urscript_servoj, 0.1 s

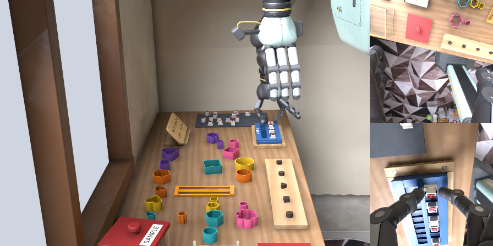R joints 38 86 -84 121 -53 -24 -53, 249 -420 50, -6 -1 -100, -98 17 6, 19, tips 0 -19 144, 23 101 131, 0 18 146, -23 101 131. L joints -14 135 16 125 -60 32 -124, 417 356 409, 0 0 -100, 0 -100 0, 126, tips 0 76 145, 23 -74 147, 0 -74 147, -23 -74 147. Torso joints 801. Base. Camera 688 1465 726, -6 -94 -33, -100 8 -5
servoj([0.6561, 1.4944, -1.4676, 2.1056, -0.9226, -0.4200, -0.9330]) # right
rq_move(216) # right
set_thumb([0.000, -0.019, 0.144]) # right
set_index([0.023, 0.101, 0.131]) # right
set_middle([0.000, 0.018, 0.146]) # right
set_ring([-0.023, 0.101, 0.131]) # right
servoj([-0.2456, 2.3487, 0.2768, 2.1791, -1.0421, 0.5620, -2.1664]) # left
rq_move(0) # left
set_thumb([0.000, 0.076, 0.145]) # left
set_index([0.023, -0.074, 0.147]) # left
set_middle([0.000, -0.074, 0.147]) # left
set_ring([-0.023, -0.074, 0.147]) # left
set_torso([0.801])
set_base([0.000, 0.000, 0.0000])

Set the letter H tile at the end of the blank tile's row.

servoj([0.6841, 1.3893, -1.4548, 2.1205, -1.1239, -0.5659, -0.7258]) # right
rq_move(231) # right
set_thumb([0.000, -0.016, 0.143]) # right
set_index([0.023, 0.099, 0.133]) # right
set_middle([0.000, 0.012, 0.144]) # right
set_ring([-0.023, 0.099, 0.132]) # right
servoj([-0.2478, 2.3493, 0.2768, 2.1769, -1.0416, 0.5623, -2.1675]) # left
set_base([0.000, 0.000, -0.0002])
